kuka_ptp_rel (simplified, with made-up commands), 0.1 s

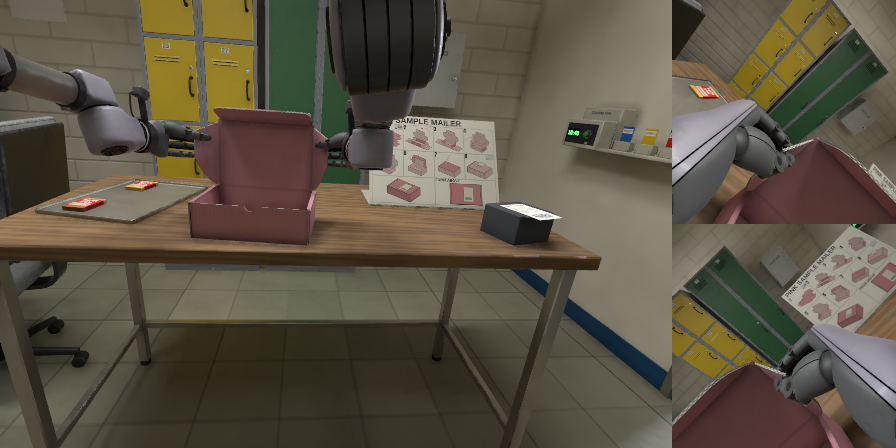R joints -26 11 108 97 -21 -6, 394 -154 998, 46 87 -17, 88 -47 -2, 0, tips 15 40 123, 21 54 125, 5 54 125, -11 51 121, -29 50 109. L joints -35 -1 112 114 -11 -31, 358 120 998, 67 -72 -17, -73 -69 2, 0, tips 16 -41 124, 21 -54 126, 5 -54 125, -11 -51 122, -29 -51 109. Torso joints 650. Base. Camera -428 -295 1097, 94 11 -33, 14 -99 6

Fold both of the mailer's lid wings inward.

R: PTP_REL {A1 -0.24, A2 -0.37, A3 0.23, A4 -0.29, A5 -0.08, A6 -0.08}
R: SET_thumb({thumb_x -1.0, thumb_y -10.0, thumb_z 4.0})
R: SET_index({index_x 0.5, index_y 5.7, index_z 2.5})
R: SET_middle({middle_x 0.0, middle_y 3.7, middle_z 1.6})
R: SET_ring({ring_x 0.1, ring_y 2.2, ring_z 0.7})
L: PTP_REL {A1 -0.15, A2 -0.45, A3 0.07, A4 -0.25, A5 -0.20, A6 -0.18}
L: SET_thumb({thumb_x -1.0, thumb_y 10.5, thumb_z 4.5})
L: SET_index({index_x 0.5, index_y -6.7, index_z 2.0})
L: SET_middle({middle_x 0.0, middle_y -2.7, middle_z 1.5})
L: SET_ring({ring_x 0.0, ring_y -2.1, ring_z 0.5})
